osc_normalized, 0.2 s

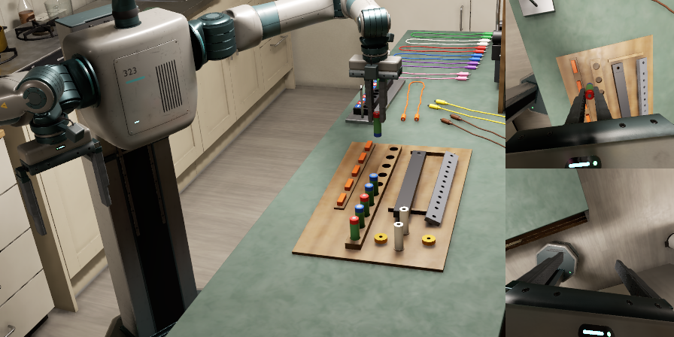R 456 -392 268, 0 0 -100, 0 -100 0, 128. L 421 490 142, 0 -1 -100, 89 45 0, 20. Base. Camera 1668 -799 960, -73 50 -47, 61 78 -11

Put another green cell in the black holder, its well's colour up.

[0.000, 0.000, 0.000, 0.000, 0.000, 0.000, -1.00, -0.204, 0.222, 0.018, 0.000, 0.000, 0.000, 1.00, 0.000, 0.000, 0.000]
